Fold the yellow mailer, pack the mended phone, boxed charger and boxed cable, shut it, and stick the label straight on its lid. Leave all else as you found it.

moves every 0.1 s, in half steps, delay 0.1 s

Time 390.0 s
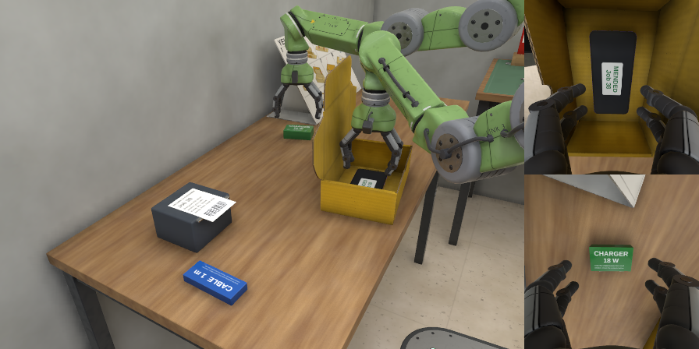C529 R520611540501600499597499475108t518436647i518560647m482560647r482439647e580548491 L557612461500600500409500541080t518550647i518453647m482453647r482549647e578573389

R502496498t500510501i500484501m500484501r500516501 L502442489
Rt500501500i500499500m500499500r500501500 L501478494
Rt500500499m500503500
Ri500508499
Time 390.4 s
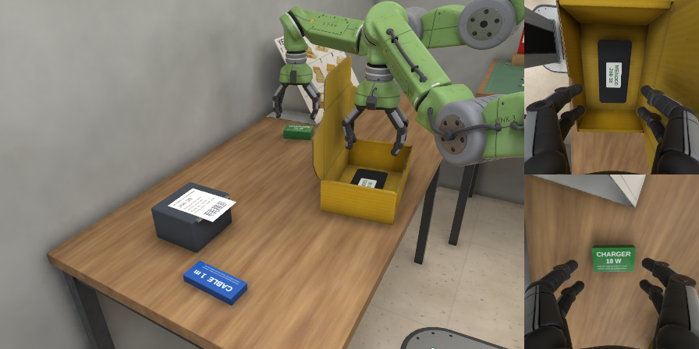C529 R519611540500600500597500474095t518442647i518554647m482554647r482446647e579547491 L557602459500600500409500541084t518550647i518450647m482450647r482550647e577565389

hold
hold
hold
hold
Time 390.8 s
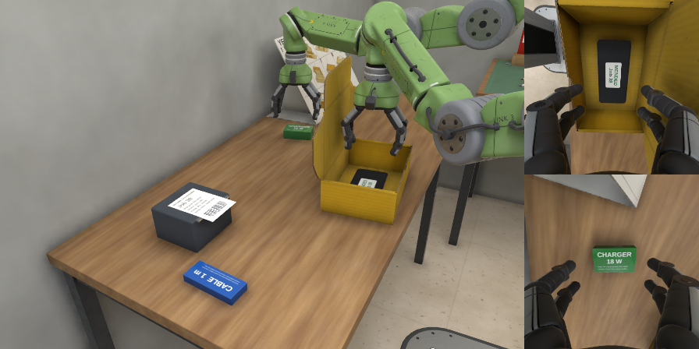C529 R519611540500600500597500474102t518441646i518559647m482559647r482441647e579547491 L557602460500600500409500541084t518550647i518450647m482450647r482550647e577565390

R501498496
R501498494
hold
hold
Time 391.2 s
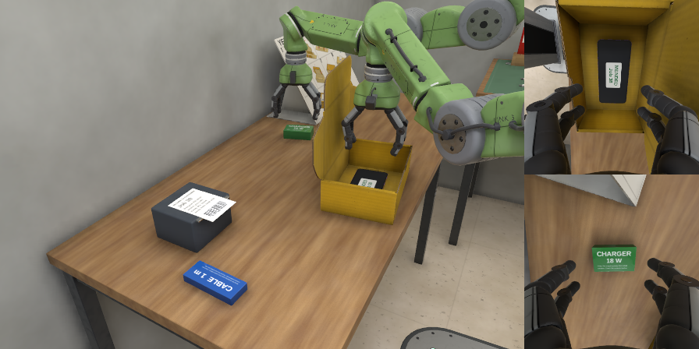C529 R519611540500600500597500474102t518441646i518559647m482560647r482441647e580548491 L557602460500600500409500541084t518550647i518450647m482450647r482550647e577565390

R506524501502502500500e498496502
R509550502502504500500
R508558500
R504552499
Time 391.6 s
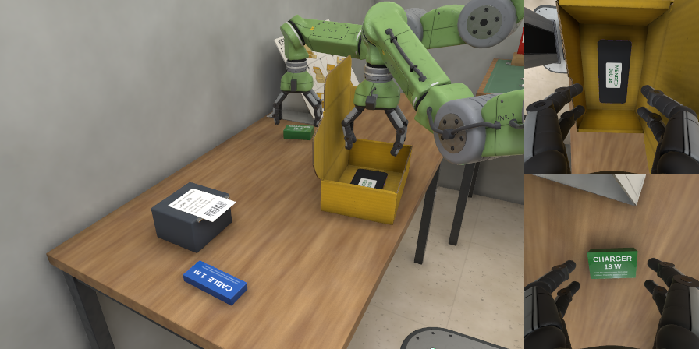C529 R520618540500600500596500473103t518441646i518560647m482560647r482441647e580548491 L557602459500600500409500541084t518550647i518450647m482450647r482550647e577565389

R500538498
R502524498
R502510498
hold
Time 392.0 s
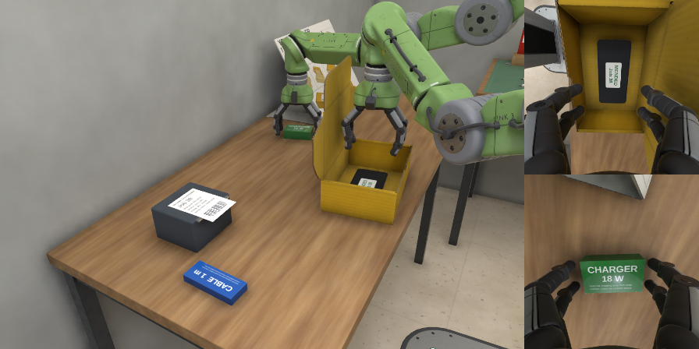C529 R520626540500600500596500473103t518441646i518560647m482560647r482441647e579550492 L557602460500600500409500541084t518550647i518450647m482450647r482550647e577565389

hold
Rt500505501i500497500m500499500r500502500
Rt500511501i500492500m500493500r500508500
Rt500513500i500488500m500489500r500512500
Rt500508500i500488500m500489500r500512500
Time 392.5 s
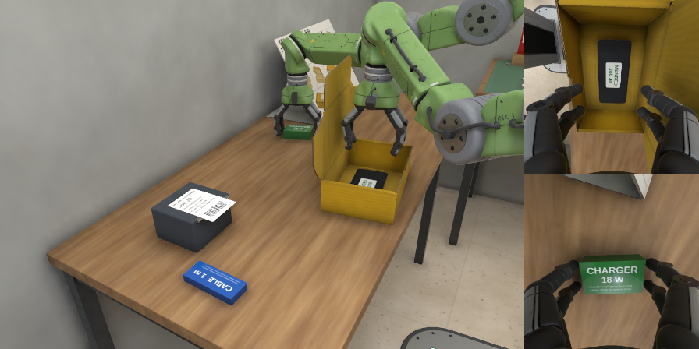C529 R520626540500600500596500473090t518448647i518555647m482556647r482446647e579550492 L557602460500600500409500541084t518550647i518450647m482450647r482550647e577565389

Rt500504500i500495500m500490500r500505500
Rt500491500i500501500m500501500r500500499
Rt500496500i500494500m500496500r500506500
Rt500502500i500487500m500489500r500513500
Rt500510500i500482499m500483499r500518499
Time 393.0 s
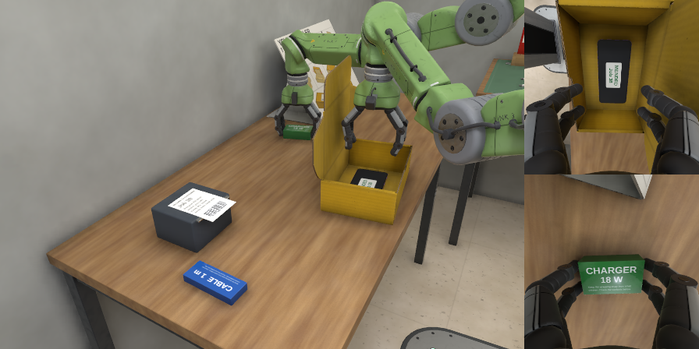C529 R520627540500600500596500473087t518447647i518550647m482550647r482451646e579551492 L557602460500600500409500541084t518550647i518450647m482450647r482550647e577565389

hold
R501496496t500506500 L498498488
R501492496r500519499e498500500 L479496449e503490456
R501484496 L460494406500500502500
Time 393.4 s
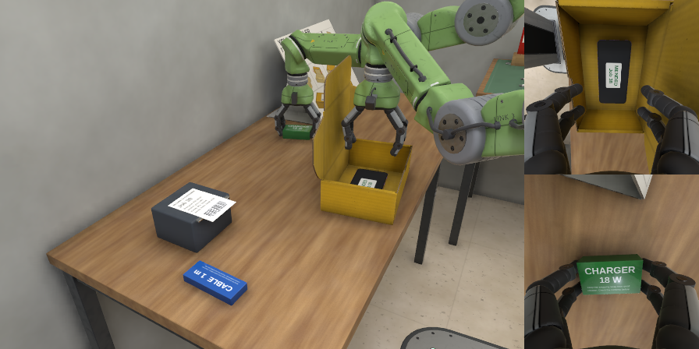C529 R520627540500600500596500472080t518450647i518546646m482547647r482451646e579551492 L557602459500600500409500541084t518550647i518450647m482450647r482550647e577565389

R501468496500500500500r500518499 L451494384
R503452495 L448494380500500502500
R511416494 L449492382500498502500
R524396489 L449494384501500504500
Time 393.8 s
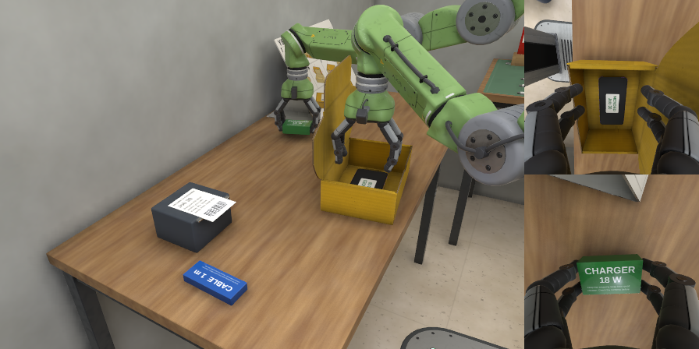C529 R520620540500600500596500472080t518450647i518546646m482547647r482451646e580550491 L547601437499600501409499541084t518550647i518450647m482450647r482550647e581564371

R547410488500500502500r500519499 L448494386
R565440486501500504500 L439494394499500504500
R572456485503500504500r500518499 L418494429
R567460486503500504500 L394494471499500504500
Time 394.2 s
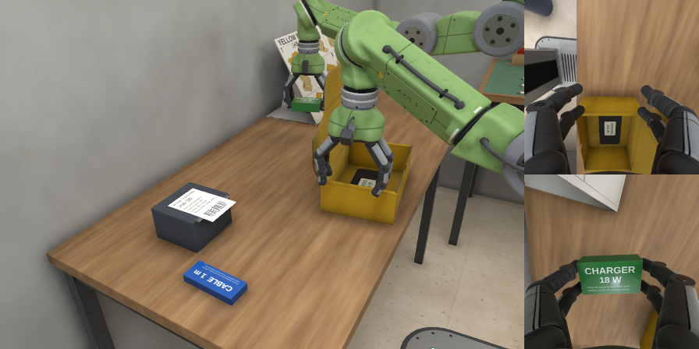C529 R529603538498600501596503472080t518450647i518546646m482547647r482452646e588551487 L535599413498600503409497541084t518550647i518450647m482450647r482550647e588562360

R542476493500500502500 L381494509501500506500
L378494530501500506500
L377494538501500506500
L387494534502500508500
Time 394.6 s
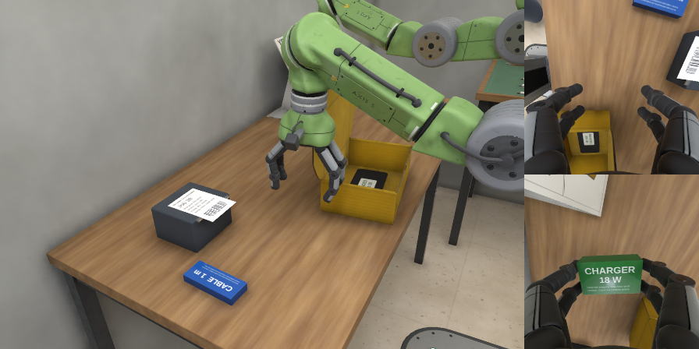C529 R538597536495600503596506473080t518450647i518546646m482547647r482451646e596553483 L511598412496600503409495541084t518550647i518450647m482450647r482550647e574561370

L433494520
L478494505
L500496498
hold
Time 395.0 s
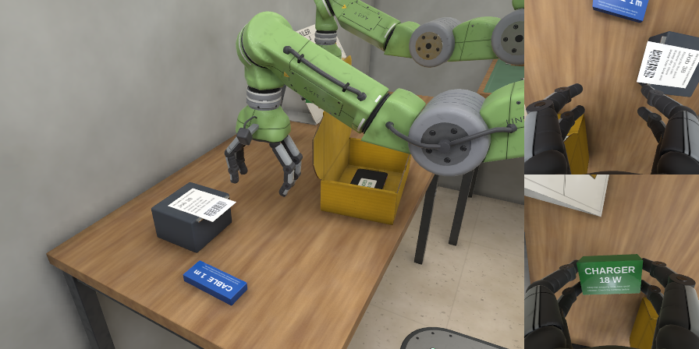C529 R538598536496600502596505473080t518450647i518546646m482547647r482451646e596553483 L495598417493600504409492541084t518550647i518450647m482450647r482550647e562560376

R502498498
hold
L498500500
L498498502
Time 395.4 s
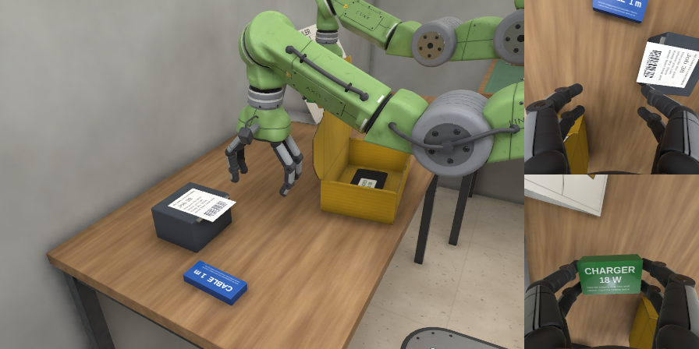C529 R538597536496600502596505473080t518450647i518546646m482547647r482451646e596552483 L495598417492600504409491541084t518550647i518450647m482450647r482550647e562560376

hold
hold
hold
L502500498
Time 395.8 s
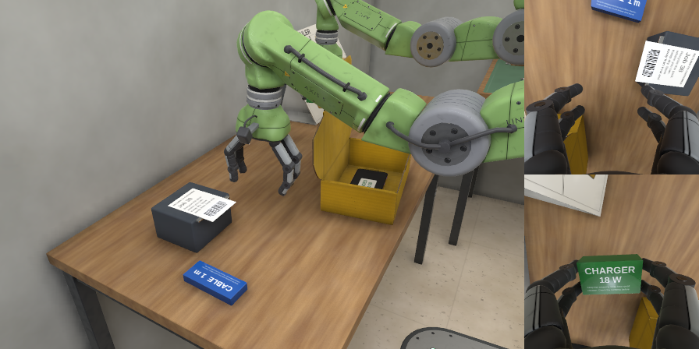C529 R538597536496600502596505473080t518450647i518546646m482547647r482451646e596552483 L495598418492600504409491541084t518550647i518450647m482450647r482550647e562560377

B496500500
B485501500
B470503501
B457504501
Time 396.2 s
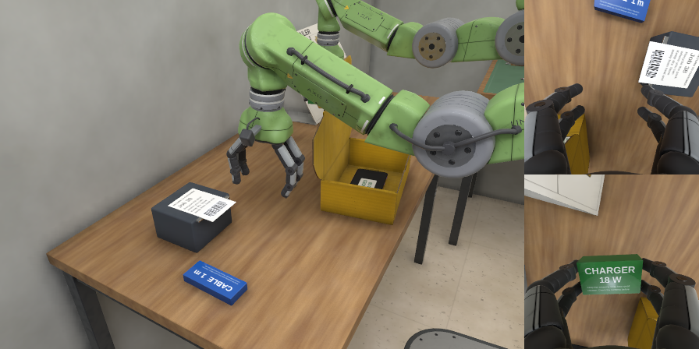C529 R540598535496600502596504473080t518450647i518546646m482547647r482451646e598552482 L497599416493600504409492541084t518550647i518450647m482450647r482550647e564560375

B451504501
B455504501
B467503501
B484501500
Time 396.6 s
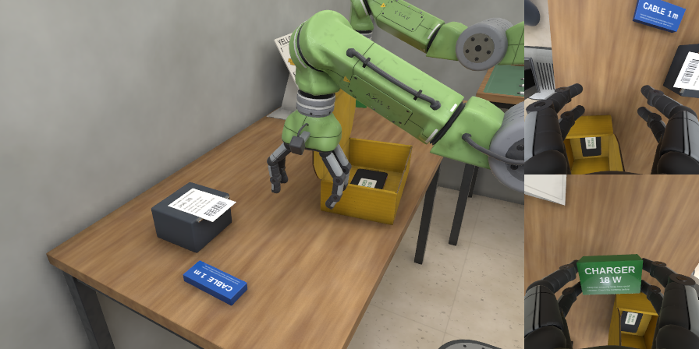C529 R559596522495600503596506473080t518450647i518546646m482547647r482451646e614553471 L517596403491600505409490541084t518550647i518450647m482450647r482550647e581560364

hold
hold
hold
hold
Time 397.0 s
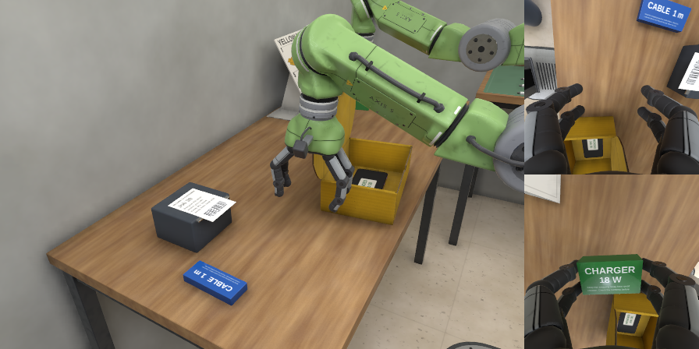C529 R558598523496600502596504473080t518450647i518546646m482547647r482451646e617552469 L516598404493600504409492541084t518550647i518450647m482450647r482550647e583560363

hold
hold
hold
hold
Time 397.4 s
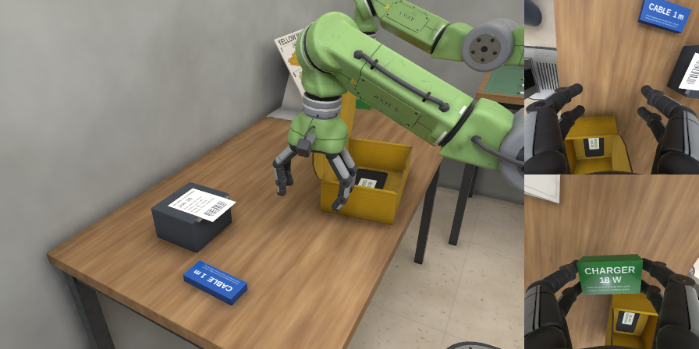C529 R560597522495600503596505473080t518450647i518546646m482547647r482451646e617553469 L517597403492600504409491541084t518550647i518450647m482450647r482550647e584560363

hold
R548504478500510500500
R596508453498520498500
R597508426498520498500
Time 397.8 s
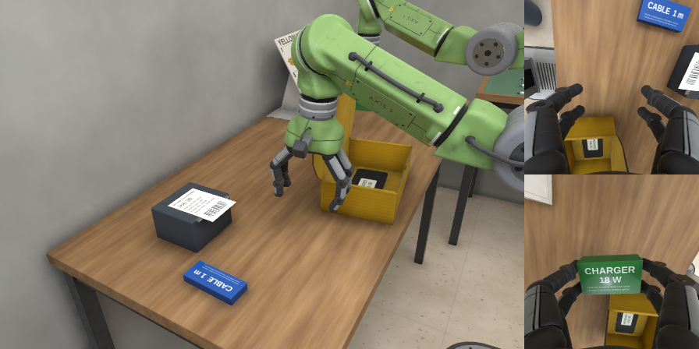C529 R566599519496600502595504468080t518450647i518546646m482547647r482451646e620554467 L516598404493600504409492541084t518550647i518450647m482450647r482550647e584560363

R567508410498516498500
R513508395497510496500
R466504385497504495500
R442502381
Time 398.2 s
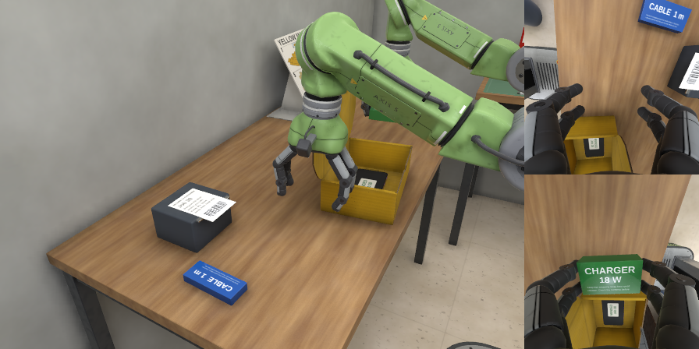C529 R575600499497600502591503459080t518450647i518546646m482547647r482451646e634560453 L517597403492600504409491541084t518550647i518450647m482450647r482550647e584560363

R440500380497500496500
R444498381e482494473
R451496392498500498500e479492478
R469496429e483496487
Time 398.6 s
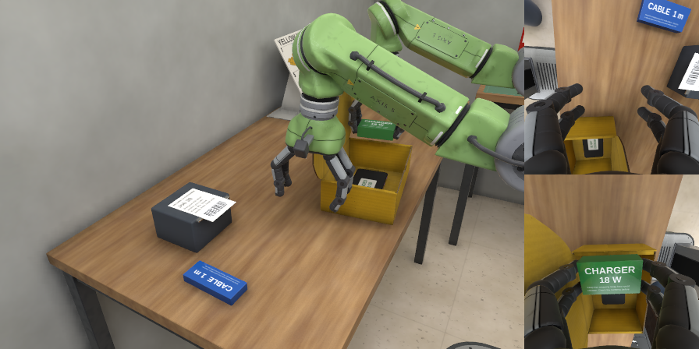C529 R563600475500600501591501459080t518450647i518546646m482547647r482451646e632560446 L516598404492600504409491541084t518550647i518450647m482450647r482550647e584560363

R487498468e491500496
Re496500501
hold
hold
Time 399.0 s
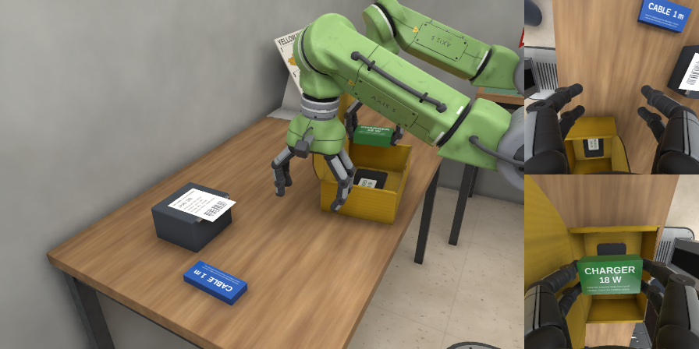C529 R560600468500600501591500459080t518450647i518546646m482547647r482451646e630560444 L517598403492600504409491541084t518550647i518450647m482450647r482550647e584560363

hold
R502498498m500487500
hold
R500500500
hold
R502500500
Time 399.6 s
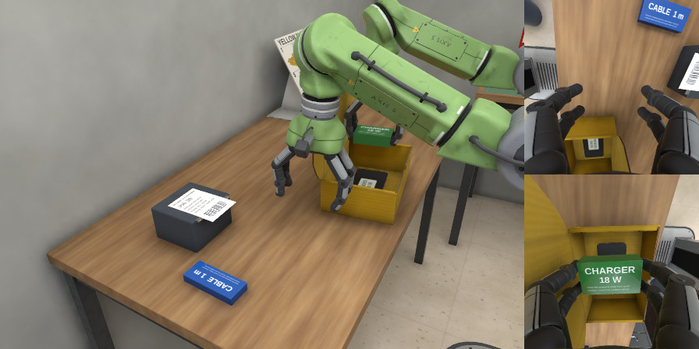C529 R560600468500600500591500459080t518450647i518546646m482547647r482451646e630560444 L517598403492600504409491541084t518550647i518450647m482450647r482550647e584560363

hold
hold
hold
R504522501
R507546503
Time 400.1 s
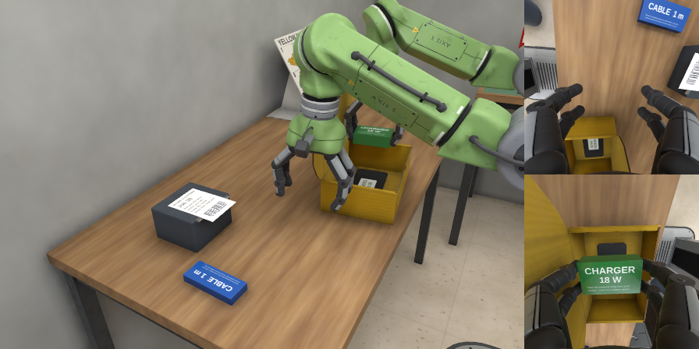C529 R560601468500600500591500459080t518450647i518546646m482547647r482451646e630560444 L517598403492600504409491541084t518550647i518450647m482450647r482550647e584560363

R504562501
R502568500
R502564500
R504556499
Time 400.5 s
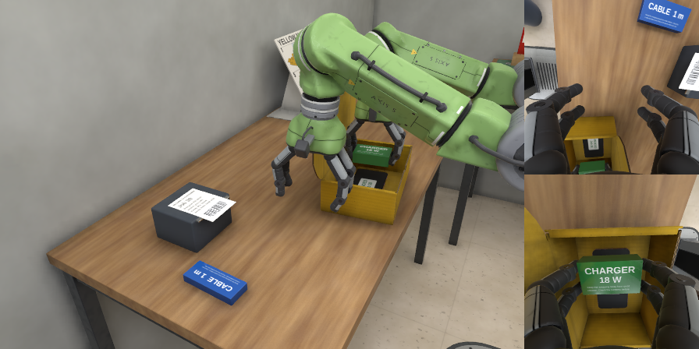C529 R560615469500600500591500459080t518450647i518546646m482547647r482451646e631567443 L517598404492600504409491541084t518550647i518450647m482450647r482550647e584560363

R504540499
R502524500
R502512500
R502506500
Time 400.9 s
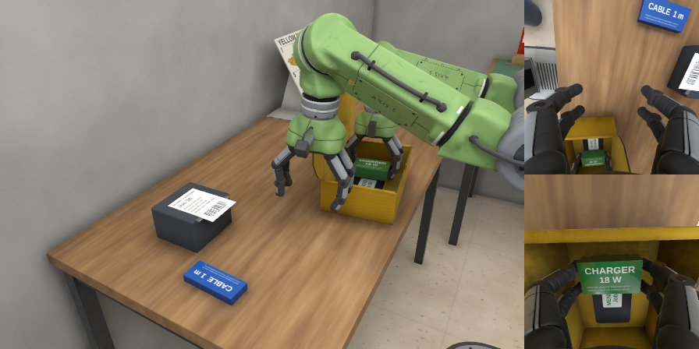C529 R560623469500600500591500459080t518450647i518546646m482547647r482451646e632571443 L517598403492600504409491541084t518550647i518450647m482450647r482550647e584560363

hold
hold
Rt500505500i500490500m500490500r500514500 L466510483502472498500t500495500i500503500m500503500r500497500
Rt500502500i500497500m500497500r500505500 L430522468503444495500t500493500i500508500m500508500r500492500
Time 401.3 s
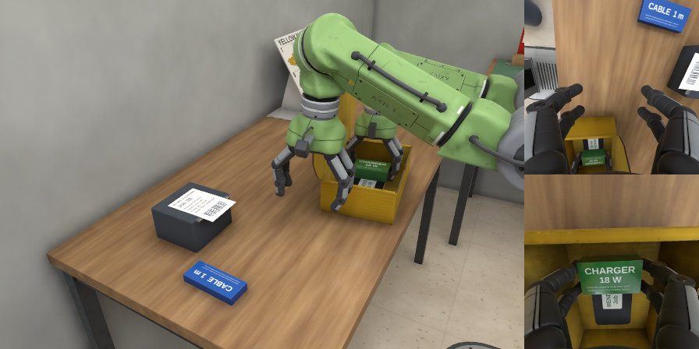C529 R560623469500600500591500459080t518450647i518546646m482547647r482451646e633571443 L516598403493600504408492539083t518550647i518450647m482450647r482550647e584560363

R500492498t500499500i500501500m500501500r500499500 L416526462503430493500i500510500m500510500r500495500
R500480498t500498500i500501500m500501500r500499500 L419524464501424494500t500498500i500505500m500505500r500495500
R502450500t500498500i500501500m500501500r500498500 L421522465501422496500i500504500m500504500r500495500
R504420501t500498500i500502500m500502500r500498500 L423522465502422498500
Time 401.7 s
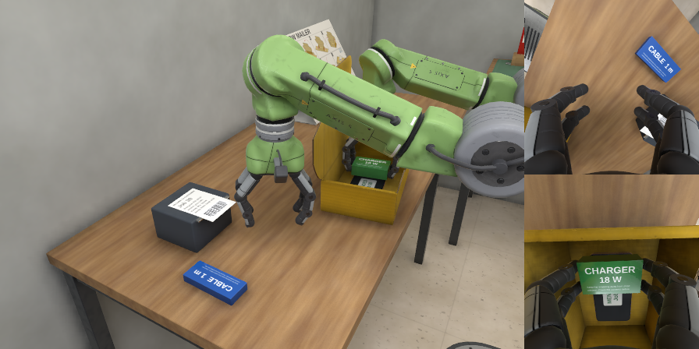C529 R560620469500600500591500459084t518448647i518548646m482549647r482449646e632571443 L498604395497600502401497486069t518544647i518458647m482458647r482543647e571561364

R509408502t500496500i500507500m500506500r500495500 L425522465502420498500t500496500
R515414513t500497500r500496500 L423522465500420498500t500498500i500504500m500504500r500497500
R529440549t500499500r500498500 L419524464497426496500t500493499i500510499m500510499r500491499
R543466587 L421524465498436498500t500499500i500501500m500501500r500499500
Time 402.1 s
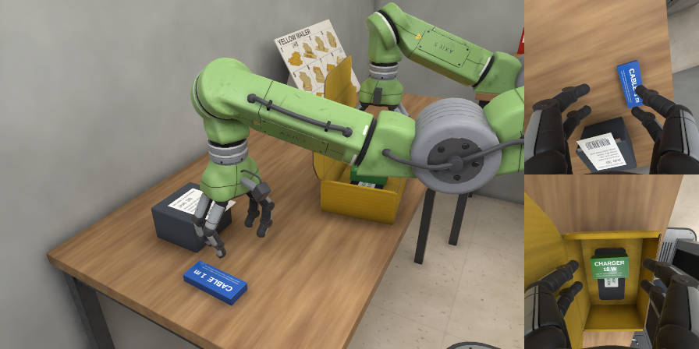C529 R562602471499600501591501459093t518445647i518554647m482554647r482445646e632563444 L481609388499600501425500434064t518541647i518462647m482461647r482539647e557559365

R550480604 L450512478500460500500t500499500i500497500m500497500r500502500
R553480605 L484502493
R555480605 Lm500497500
R553480605
